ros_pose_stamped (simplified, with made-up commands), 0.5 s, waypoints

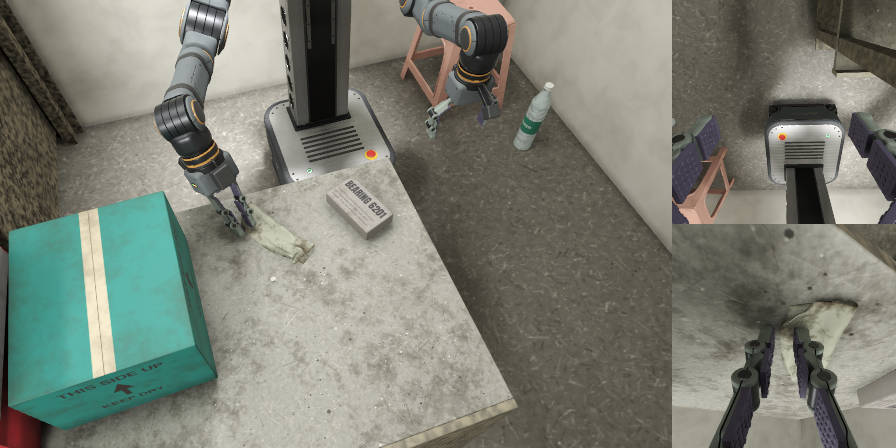R 669 -388 805, 40 23 -89, -50 87 0, 17. L 597 96 828, 0 0 -100, 0 -100 0, 106. Camera 1212 -388 1590, -52 18 -84, 32 95 1
right_pose: {position: {x: 0.6691, y: -0.3881, z: 0.8049}, orientation: {x: -0.251, y: 0.939, z: 0.060, w: 0.229}}
right_gripper: {position: 0.0168}
left_pose: {position: {x: 0.5967, y: 0.0959, z: 0.8284}, orientation: {x: -1.000, y: 0.000, z: 0.001, w: 0.001}}
left_gripper: {position: 0.1060}

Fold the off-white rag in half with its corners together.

right_pose: {position: {x: 0.6697, y: -0.3878, z: 0.8034}, orientation: {x: -0.251, y: 0.938, z: 0.061, w: 0.232}}
left_pose: {position: {x: 0.5968, y: 0.0957, z: 0.8284}, orientation: {x: -1.000, y: 0.000, z: 0.001, w: 0.001}}
